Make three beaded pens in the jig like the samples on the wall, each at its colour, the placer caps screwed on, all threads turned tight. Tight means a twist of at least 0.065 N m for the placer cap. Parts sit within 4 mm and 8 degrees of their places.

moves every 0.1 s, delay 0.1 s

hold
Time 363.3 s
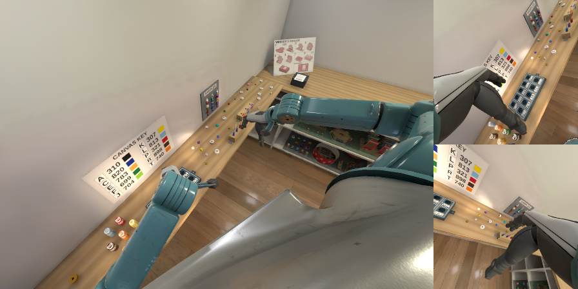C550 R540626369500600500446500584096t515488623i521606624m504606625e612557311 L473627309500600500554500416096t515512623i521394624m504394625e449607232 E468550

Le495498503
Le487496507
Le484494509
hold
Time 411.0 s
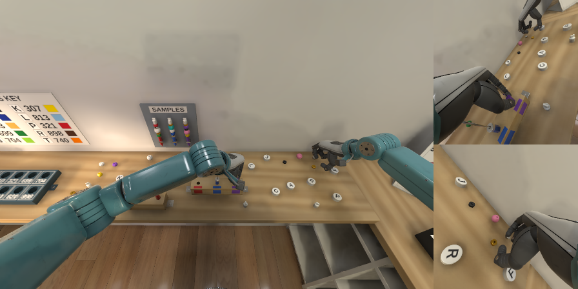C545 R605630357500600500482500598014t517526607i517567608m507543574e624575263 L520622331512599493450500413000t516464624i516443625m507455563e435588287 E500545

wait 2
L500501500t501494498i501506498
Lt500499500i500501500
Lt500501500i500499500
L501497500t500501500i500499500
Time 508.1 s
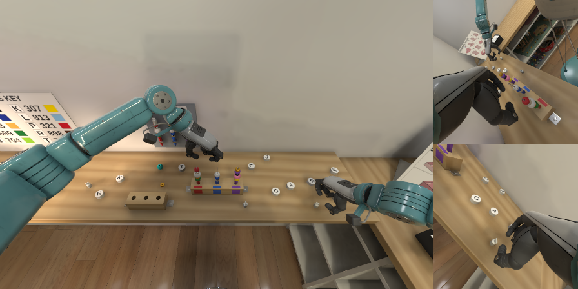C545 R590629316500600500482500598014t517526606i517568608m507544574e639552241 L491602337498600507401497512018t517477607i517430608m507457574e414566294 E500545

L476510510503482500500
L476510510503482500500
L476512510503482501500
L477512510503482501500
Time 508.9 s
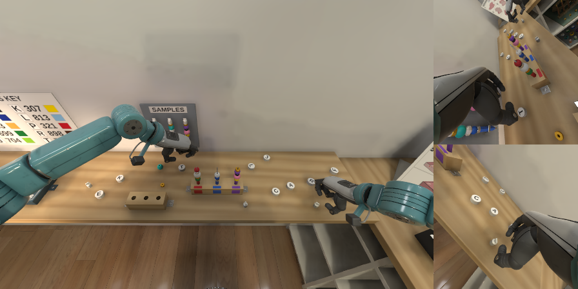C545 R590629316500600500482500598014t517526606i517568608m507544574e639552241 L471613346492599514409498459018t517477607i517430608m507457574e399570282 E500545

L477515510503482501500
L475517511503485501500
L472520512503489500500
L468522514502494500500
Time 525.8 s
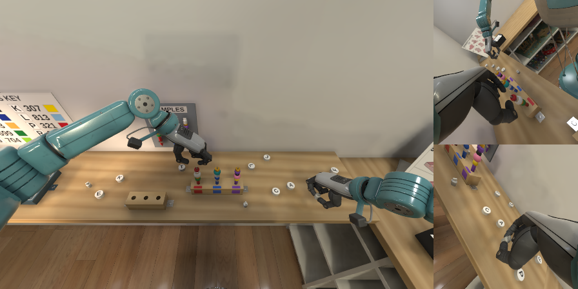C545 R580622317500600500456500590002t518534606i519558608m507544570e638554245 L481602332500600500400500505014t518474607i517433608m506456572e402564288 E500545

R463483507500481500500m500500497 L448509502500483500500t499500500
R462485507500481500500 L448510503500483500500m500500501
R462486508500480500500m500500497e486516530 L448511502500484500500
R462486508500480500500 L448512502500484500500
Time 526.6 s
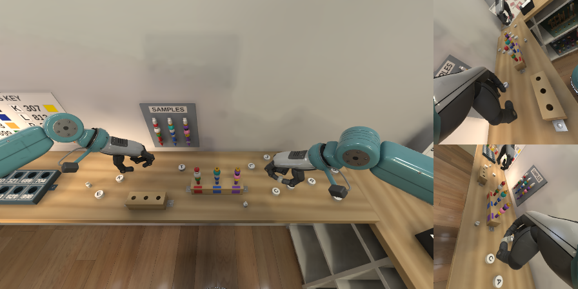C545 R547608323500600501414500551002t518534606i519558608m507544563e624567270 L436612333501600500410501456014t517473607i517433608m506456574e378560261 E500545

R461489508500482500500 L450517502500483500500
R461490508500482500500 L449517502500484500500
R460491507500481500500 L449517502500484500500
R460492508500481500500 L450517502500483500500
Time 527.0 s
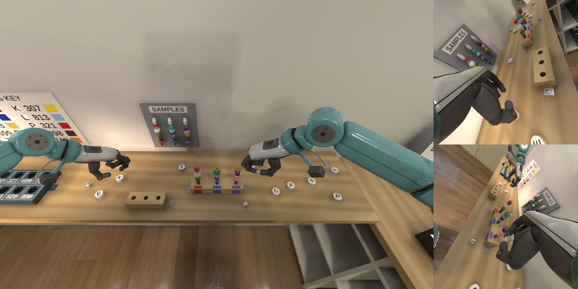C545 R530604326500600500403500525002t518534606i519558608m507545563e609570284 L414619334500600500424500435014t517473607i517433608m506456574e374557252 E500545

R460493508500481500500 L450517502500483500500e495492490
R460495508500481500500 L453516502500484501500e497495493
R461496508501482501500 L457514502500486501500e499500495
R467498506501485501500 L467511501500489500500e500502497
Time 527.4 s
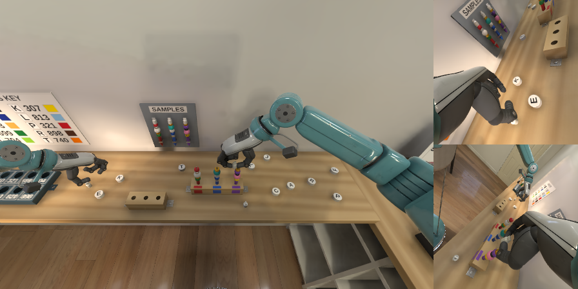C545 R513601329500600500400500496002t518534606i519558608m507545563e592569296 L393626334500600500442500418014t517473607i517433608m506456574e373556248 E500545

R475499504500489500500 L477507501500493500500e500501499
R487500503500494500500 L489504500500496501500
R496500501500498500500
hold
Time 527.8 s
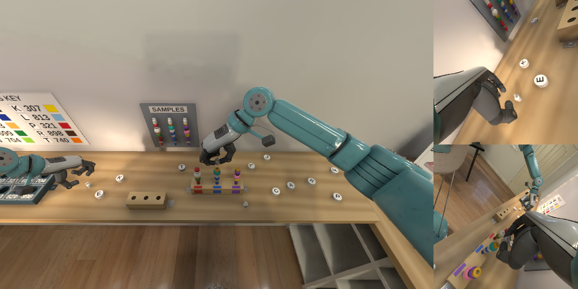C545 R504601331500600500402500482002t518534606i519558608m507545563e584567299 L384629334500600500450500413014t517473607i517433608m506456574e373556248 E500545

hold
hold
R501503500
R501505500
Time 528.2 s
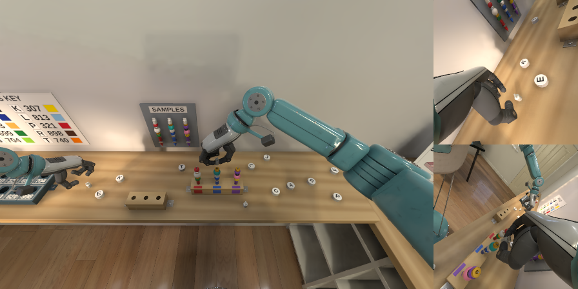C545 R504601331500600500402500482002t518534606i519558608m507545563e584568299 L385629334500600500450500413014t517473607i517433608m506456574e373556248 E500545

R501506500
R500506500
R500506500
R500505500
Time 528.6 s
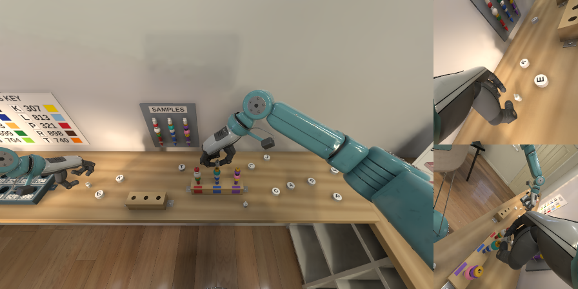C545 R504603331500600500402500482002t518534606i519558608m507545563e584569298 L385629334500600500450500413014t517473607i517433608m506456574e373556248 E500545

R500505500
R500506500
R500506500
R500505500
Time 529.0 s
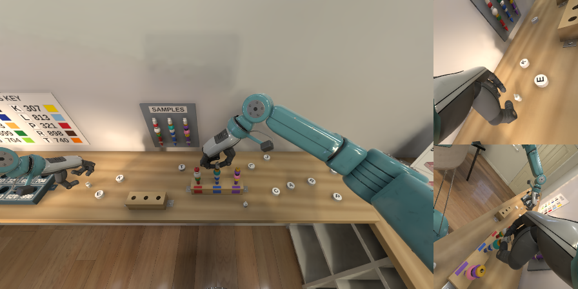C545 R504606331500600500402500482002t518534606i519558608m507545563e584570298 L385629334500600500450500413014t517473607i517433608m506456574e373556248 E500545

hold
hold
R500500500
hold
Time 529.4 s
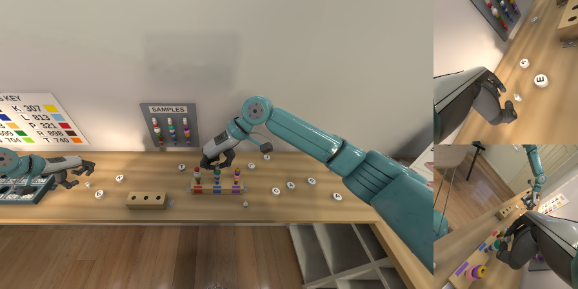C545 R504606331499600500402499482002t518534606i519558608m507545563e584570298 L385629334500600500450500413014t517473607i517433608m506456574e373556248 E500545

hold
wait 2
R501500501
R501500501500502500500 L500501500t500499499i500501499
R501501501500508499500 L502506499t500499500
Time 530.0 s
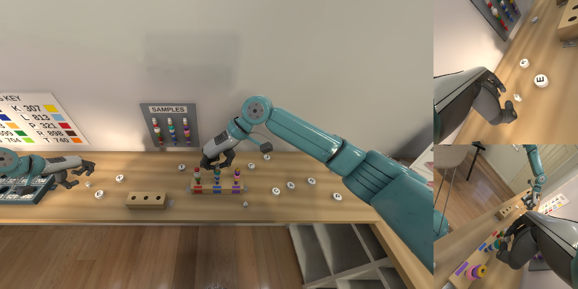C545 R504606331500600500401500483002t518534606i519558608m507545563e584570297 L385629334500600500450500413013t517473606i517433608m506456574e373556248 E500545

R502501501500518499500 L505512497i500501500
R502501501500535499500 L505515497
R502502501500548500500 L505514497
R502502500500554500500 L503512498
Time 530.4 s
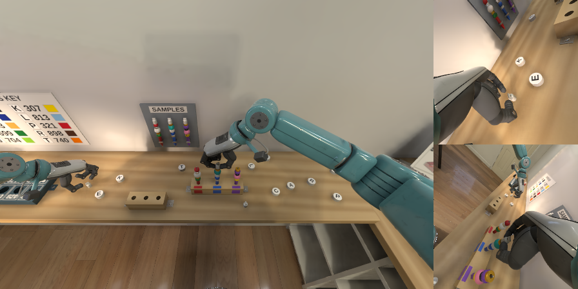C545 R505606332501600500405501530002t518534606i519558608m507545563e590572294 L386635333500600500450500413012t517473606i517434608m506456574e374558248 E500545

R502501499500555500500 L502509499
R501501499501555500500 L501505500
R500501499501555500500
R500500499500556500500
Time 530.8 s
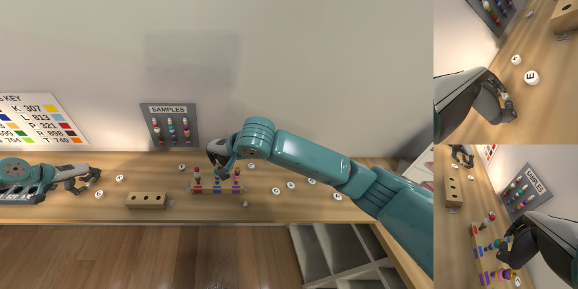C545 R505606331500600500456500590002t518534606i519558608m507545563e585578293 L387637333500600500450500413012t517473606i517434608m506456574e374559249 E500545

R500501498500554500500e457507506
R500501498500548499500e463492511
R500500499500541499500e470479516
R500500499500534499500e478466519
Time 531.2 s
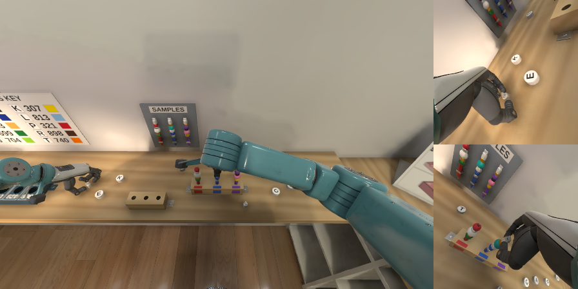C545 R505606331500600500531500595002t518534606i519558608m507545563e570576297 L387637333500600500450500413012t517473606i517434608m506456574e374559249 E500545

R500500500500519499500e489473514
R501500500500506500500
hold
R500500500500500500500
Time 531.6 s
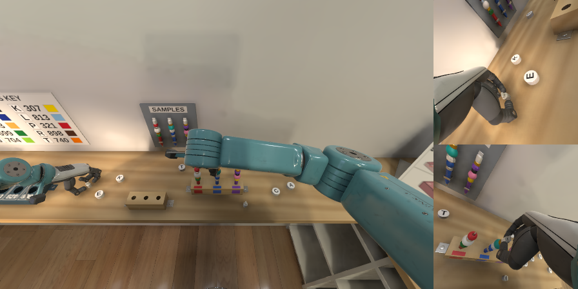C545 R506606331500600500542500591002t518534606i519558608m507545563e567569301 L387637333500600500450500413012t517473606i517434608m506456574e374559249 E500545

hold
Rt500502499i500496498 Lt501496500i501504500
R500501500t500501500i500499500e501496502 L500501500t501495500i501505500
Rt500499500i500501500e501493503 Li500505500
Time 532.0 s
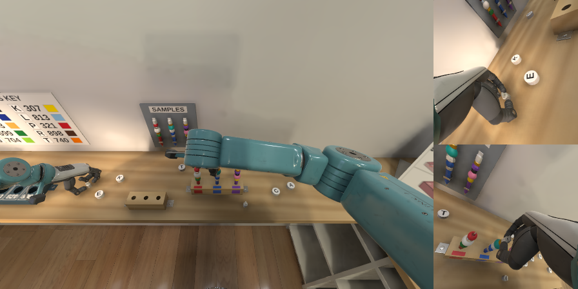C545 R505606331500600500542499591002t518534606i518558608m507545563e567568301 L387637333500600500450500413008t518470607i518437608m506456574e374559249 E500545

Rt500498500i500502500 Li500505500
R500498500t500497500i500502500e501491503 Lt500498500i501505500
R500489500500499500500t500497500i500502500e502482506 Lt500498500i501505500
R500482500500496500500t499494500i499507500m500499503e505476508 L500498500t500501499i500501499
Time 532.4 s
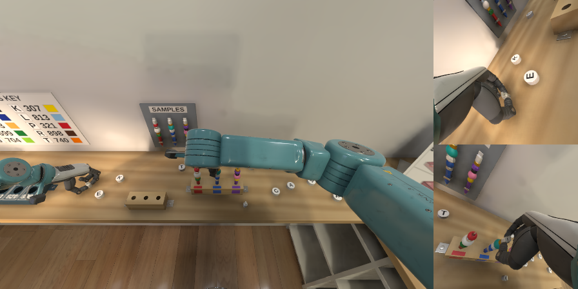C545 R505603331500600501540499592008t518530606i518561608m507545563e567564303 L387637333500600500450500413003t518468607i519442609m506456574e374560249 E500545

R500483500500490500500i499507499m500499507e511472507 L501491499t500499498i500502498m500500498
R502487500500484500500m500498507e518469506 L506483499500499500500t501496497i501504497m500500497
R504489498499481500500m500500506e521473503 L517478500m500500497
R505491496499481500500i500501500m499500505e523483500 L529479500500498500500t501495499i501505498m500500497
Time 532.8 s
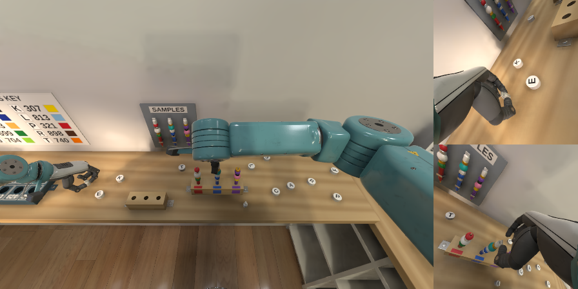C545 R506598330501600500521499598014t517526606i517567607m507543570e574552305 L390631333500600500451500413002t518466605i519442607m506456571e373556247 E500545

R507493496500481500500 L541482499500498500500i501506498m500500497
R509497495500481500500m500500502 L548484498500498500500t500495498m500500497
R509499494500482500500 L552484499500497499500m500500497
R509502494499482500500e526504492 L553485499500497499500
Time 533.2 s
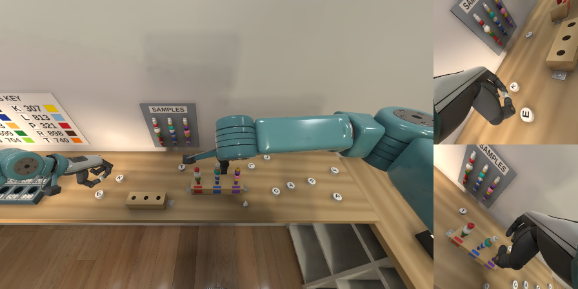C545 R510597328501600501490499599014t517526606i517568607m506543574e585549303 L413623332500600500455500411002t518466606i519443608m506456567e373555248 E500545

R509504495499481500500 L553484499500497500500m500500497
R509505495500481501500 L553484499500497500500
R508506495500481501500 L552485499m500500497
R508507495500481500500 L552485499500498499500
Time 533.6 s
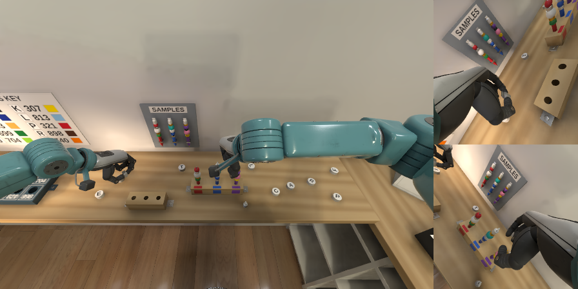C545 R514599326500600500462500593014t517526606i517568607m506543574e596551299 L436616332499600500457500410002t518466606i519443608m506456564e376560255 E500545

R508507495500482500500 L552485498500497499500
R508507495499482500500 L552484498500497500500m500499499e522515532
R508507496499481500500 L553484499500497500500e526514535
R507507496500481500500 L553485499
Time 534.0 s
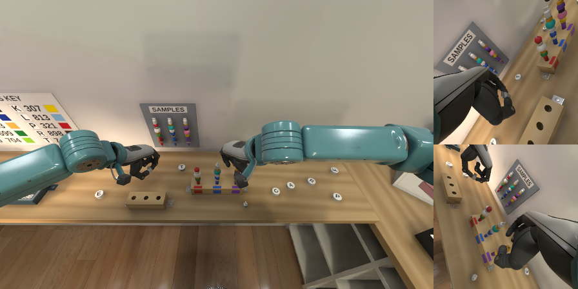C545 R517602324500600500438500578014t517526606i517568607m506543574e604551295 L458610332500600500462500408002t518466606i519443608m506455563e385567268 E500545

R507508496500481500500 L552485498500498500500
R507508495500481500500 L551485498500497500500
R507508496500482500500 L549486499
R507508496500482500500 L543487499500498500500
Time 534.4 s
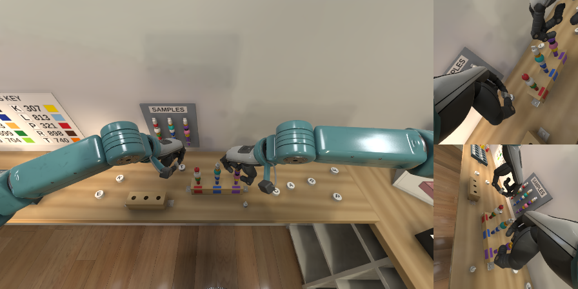C545 R520605322500600500421500561014t517526606i517568607m506543574e610551291 L478604331500600500464500407002t518466606i519443608m506455563e401572283 E500545

R507508496500481500500 L533490499
R507508496500481500500 L522494499500499500500
R506509496500481500500e504495498 L510497500
R505509497500481500500 Le501497503
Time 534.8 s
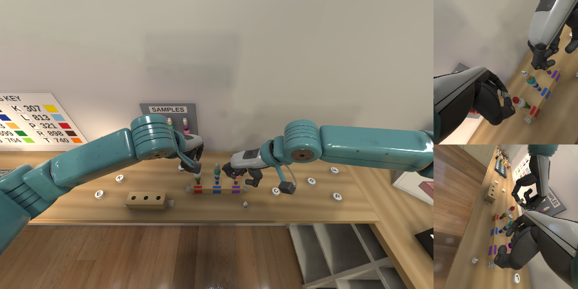C545 R522609320500600500407500536014t517526606i517568607m506543574e612550289 L488601331500600500466500406002t518466606i519443608m506455563e411573289 E500545

R505509498500481500500 L500500500
R505510497499481500500
R505510496500481500500
R504510497500481500500
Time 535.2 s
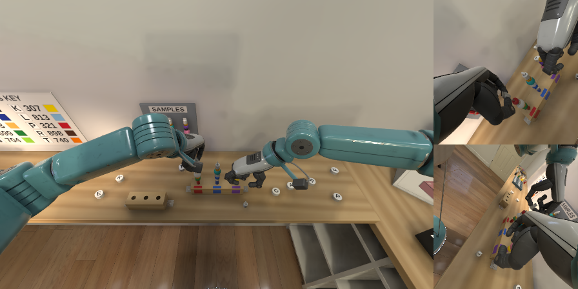C545 R525613319500600500400500509014t517526606i517568607m506543574e612551289 L488601331500600500466500406002t518466606i519443608m506455563e411572290 E500545

R503510498500481500500
R504514498500482499500
R505523497500487499500
R505530496500493500500
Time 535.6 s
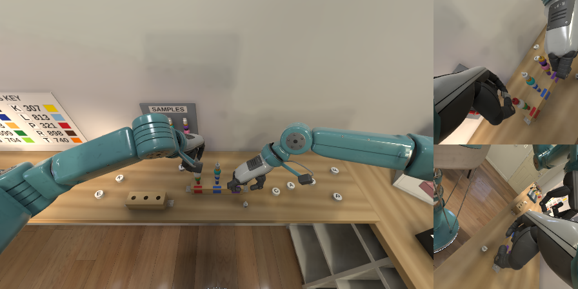C545 R526619318500600500401500485014t517526606i517568607m506543574e610555290 L488601331500600500466500406002t518466606i519443608m506455563e411572290 E500545

R504528497 Lt501496498i500506496
R502521499501499500500
R501511500
hold
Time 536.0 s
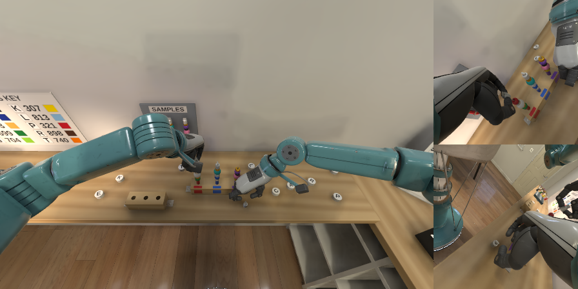C545 R528629317500600500402500482014t517526606i517568607m506543574e609560289 L488601331500600500466500406002t518466606i518443608m506455563e411572290 E500545

R500500500
hold
L500501500
L499503500
L499505500
L499506500
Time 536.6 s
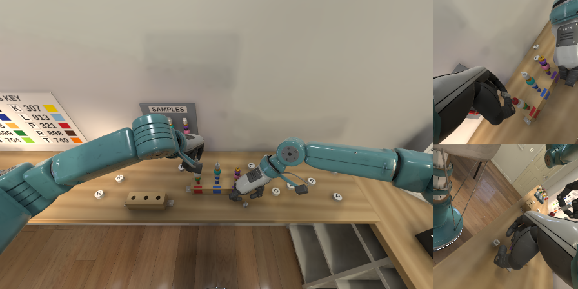C545 R528629317500600500402500482014t517526606i517568607m506543574e609560289 L488602331500600500466500406002t519466606i518443608m506455563e411572289 E500545

L499506500
L499506500
L500506500
L500506500
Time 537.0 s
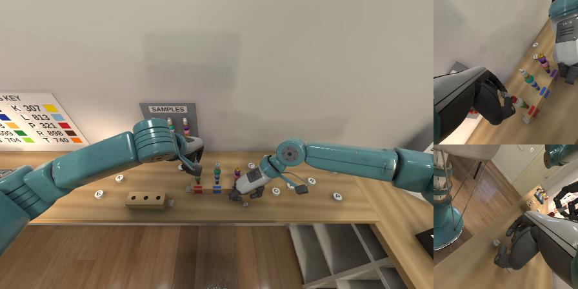C545 R528629317500600500402500482014t517526606i517568607m506543574e609560289 L487604331500600500466500406002t519466606i518443608m506455563e410573288 E500545

L500506500
L499506500
hold
L500500500
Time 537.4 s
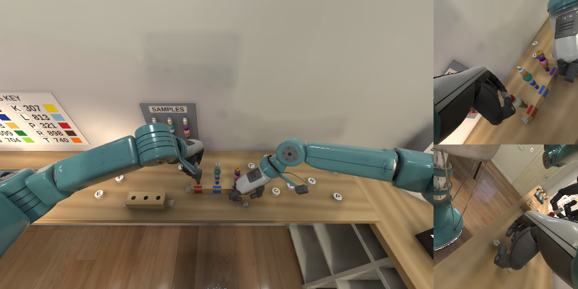C545 R528629317500600500402500482014t517526606i517568607m506543574e609560289 L487606331500600500466500406002t519466606i518443607m506455563e410574288 E500545

hold
hold
hold
hold
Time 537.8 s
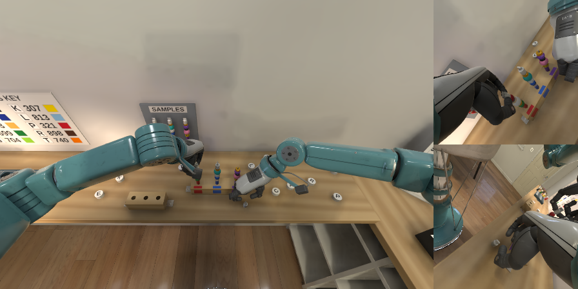C545 R528629317500600500402500482014t517526606i517568607m506543574e609560289 L487606331500600500466500406002t519466606i518443607m506455563e410574288 E500545

hold
hold
hold
hold
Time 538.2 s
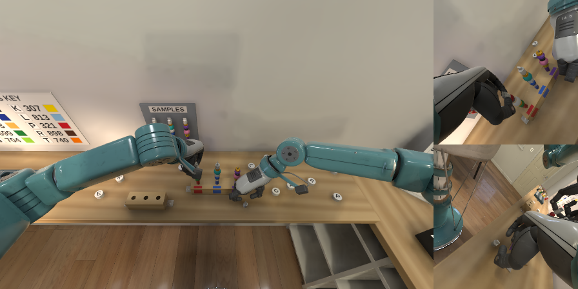C545 R528629317500600500402500482014t517526606i517568607m506543574e609560289 L487606331500600500466500406002t519466606i518443607m506455563e410574288 E500545

hold
hold
hold
hold
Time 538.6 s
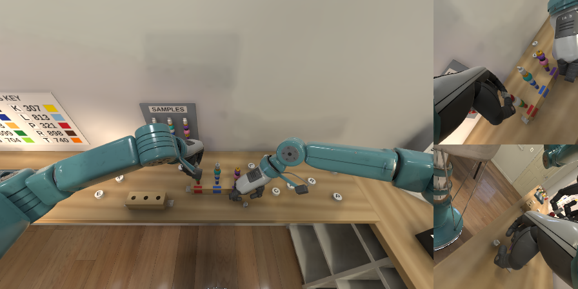C545 R528629317500600500402500482014t517526606i517568607m506543574e609560289 L487606331500600500466500406002t519466606i518443607m506455563e410574288 E500545

hold
R500506498t500501500i500499500 L499500500499507500500
R500512497 L499501499499518499500
R500515497t500504499i500497499m500500498 L500501500500534499500
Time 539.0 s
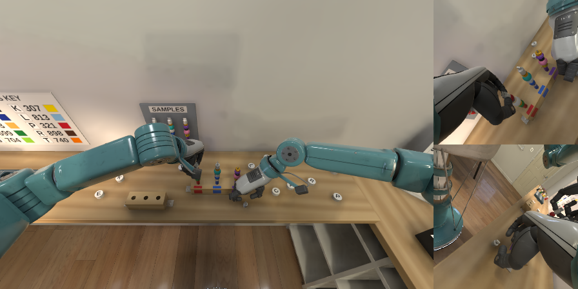C545 R528630317500600500402500482014t517526606i517567607m506543574e609562289 L487606331500600500459500409002t519466606i518443607m506455563e408573287 E500545

R500515497t500501500i500499500m500500501 L501501500500548500500
R500513498t500502500i500498500m500500499 L501501501500552500500e490481503
R500510499t500499501i500500501m500500501 L501501501500552500500
R500505499 L501501501500552500500
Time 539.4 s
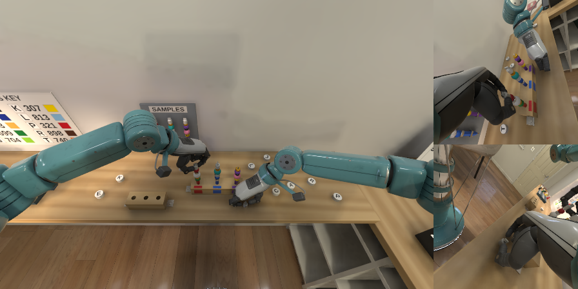C545 R528636316500600500402500482010t517529606i518565607m506543573e608564288 L487606331499600500411499455002t519466606i518443607m506455563e404566288 E500545

Ri500501500 L502501500499553499500
L502501500499554500500
L502501499500556500500
L502500499501556500500e547487523
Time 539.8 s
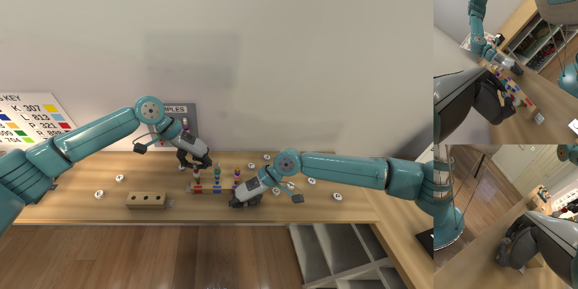C545 R528637315500600500402500482012t517528606i518566608m506543574e608565288 L488606331500600499405500531002t519466606i518443607m506455563e417564296 E500545

L502500498500555500500
L501500499500540500500
L501500500500518500500
R500500500
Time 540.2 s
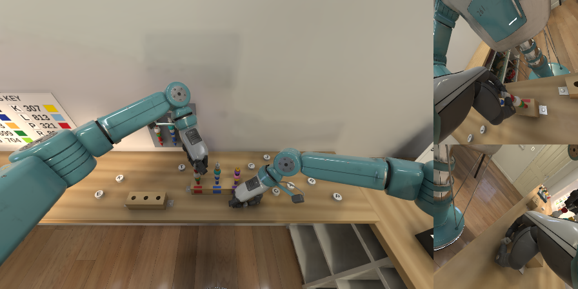C545 R527637315500600500402500482012t517528606i518566608m506543574e608565288 L489606331501600499445501584002t519466606i518443607m506455563e432560302 E500545

hold
hold
R500501500t500501500i500499500 L500501500i501505498
Rt500505500i500495500 Lt500498499i500503499
